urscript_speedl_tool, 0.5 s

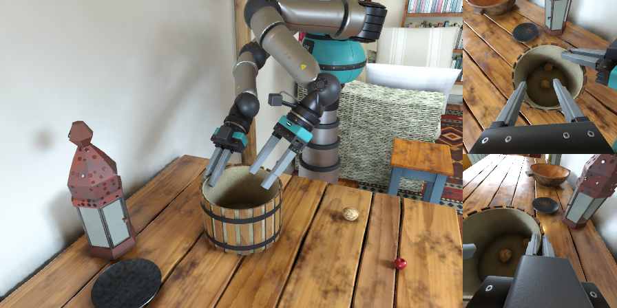R -78 429 662, -44 54 -71, -85 0 52, 10. L 43 394 618, -61 76 -24, -35 1 94, 57. Camera 543, -3 48 88, 100 6 0

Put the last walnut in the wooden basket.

speedl(in_tool([0.000, 0.000, 0.000, 0.00, 0.00, 0.00]), a=5) # right
rq_move(232) # right
speedl(in_tool([-0.132, -0.078, -0.147, 0.10, -0.03, -0.12]), a=5) # left
rq_move(72) # left
